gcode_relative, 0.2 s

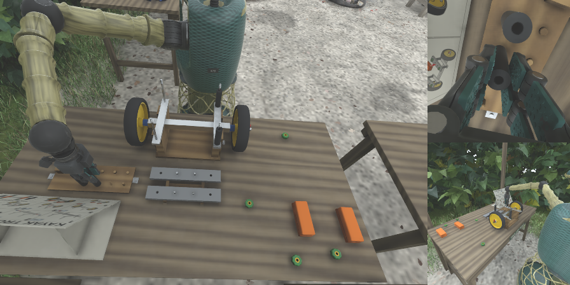R 795 -491 85, 0 0 -100, -99 10 0, 19. Base. Camera 1142 -130 768, -57 11 -82, 9 99 8

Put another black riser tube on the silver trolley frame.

G91 G1 X0.1 Y0.8 Z9.3 A0.0 B0.0 C0.0 S9.7
